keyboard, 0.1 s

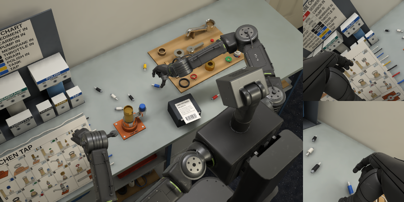R 37 1469 1084, -24 96 -14, -52 0 86, 38, tips 13 4 104, 13 75 105, 5 37 62, -8 34 56, -18 33 50. L -227 1297 664, 0 100 0, 65 0 -76, 81, tips 13 10 103, 18 -89 104, 3 -90 105, -11 -90 102, -24 -88 86. Base. Camera 1597, 0 83 55, 100 -1 0

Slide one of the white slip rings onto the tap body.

R> d10 f4 w13 k1 e5 j2
